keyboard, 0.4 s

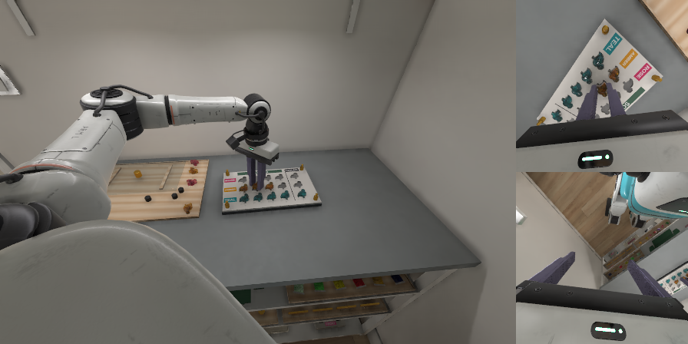R 321 103 -81, 0 100 0, -73 0 68, 128. L -5 443 484, 0 100 0, -81 0 59, 23. Base. Head 43 39. Camera 486, 0 63 78, 100 0 0

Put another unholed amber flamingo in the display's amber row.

L> f8 x23
